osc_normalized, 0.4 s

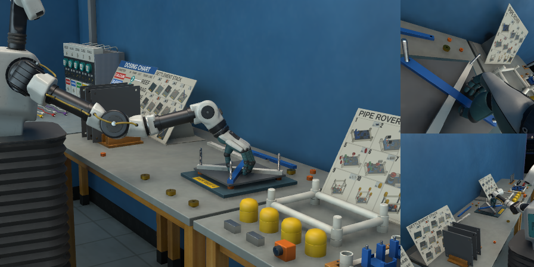R 661 -536 50, 2 4 -100, 81 -59 -1, 36, tips 15 21 125, 21 72 125, 4 71 125, -13 72 122, -27 73 110. Base. Camera -234 -2266 615, 39 89 -22, 92 -40 0

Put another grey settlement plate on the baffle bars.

[-0.002, -0.001, 0.154, -0.020, 0.012, 0.000, 0.28, 0.000, 0.000, 0.000, 0.000, 0.000, 0.000, 0.000, 0.000, 0.000, 0.000, 0.000, 0.000, 0.000, 0.000, 0.000, 0.000, 0.000, 0.000]
